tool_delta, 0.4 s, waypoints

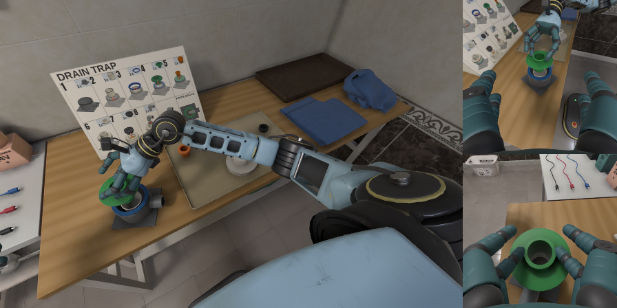R -305 426 241, -75 56 -35, -42 0 91, 60, tips 18 -38 131, 19 38 131, -19 29 133, -19 -29 133. L -429 340 102, 60 47 65, 73 0 -68, 112, tips 19 66 131, 19 -66 131, -19 -66 131, -19 66 131. Base. Head -32 52. Camera 1388, 0 78 62, 100 0 0

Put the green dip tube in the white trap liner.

R464498519499500500501t500500500i500500500m500486498r500514498 L501500500 B500500500
